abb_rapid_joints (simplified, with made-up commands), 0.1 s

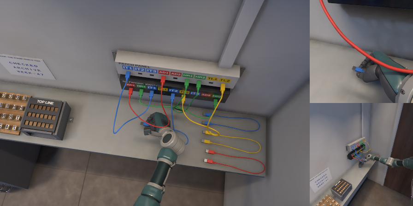R joints 45 32 -21 36 81 -52 -19, 692 -313 865, 2 55 -84, 100 -4 0, 1, tips 15 36 125, 16 60 126, 6 44 69, -10 41 61, -21 40 55. Torso joints 790. Base. Camera 303 -402 2076, 38 6 -93, 15 -99 0
MoveAbsJ [44.8,31.6,-21.2,36.4,81.4,-52.2,-19.3], v10, fine, tool0;
g_MoveTo 1.3;
Set_thumb [15.1,35.7,124.7];
Set_index [15.9,60.4,125.7];
Set_middle [6.5,43.5,68.6];
Set_ring [-9.6,41.2,61.1];
Set_little [-21.2,39.9,55.2];
Set_torso [789.6];
Set_base [0.0,0.0,0.0];

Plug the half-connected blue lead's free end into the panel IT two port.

MoveAbsJ [38.5,36.0,-21.9,49.2,80.2,-50.8,-9.5], v600, fine, tool0;
g_MoveTo 0.0;
Set_thumb [17.1,50.5,119.8];
Set_index [17.9,44.9,120.7];
Set_middle [6.5,43.5,65.6];
Set_ring [-9.6,41.2,58.7];
Set_little [-21.2,40.9,53.2];
